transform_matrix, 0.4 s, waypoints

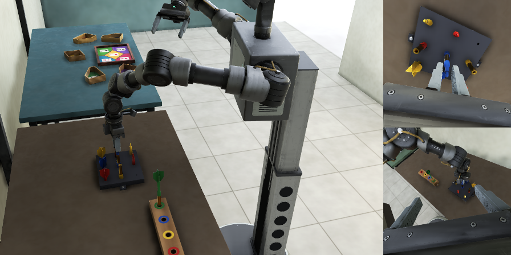R 402 -132 534, 39 69 -61, 87 -49 -1, 110. L 620 69 124, 0 0 -100, -34 94 0, 19. Base. Camera 452 1421 1077, -8 -84 -54, -100 9 2
right matrix: 0.305 0.871 0.385 0.402 0.526 -0.491 0.694 -0.132 0.794 -0.009 -0.608 0.534; gripper: 0.110
left matrix: -0.941 -0.337 -0.003 0.620 -0.337 0.941 0.000 0.069 0.003 0.001 -1.000 0.124; gripper: 0.019
base: 0.000 0.000 0.000

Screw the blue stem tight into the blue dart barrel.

right matrix: 0.306 0.871 0.384 0.404 0.526 -0.491 0.694 -0.132 0.793 -0.010 -0.609 0.534
left matrix: -0.510 -0.860 -0.003 0.620 -0.860 0.510 -0.002 0.069 0.004 0.002 -1.000 0.126
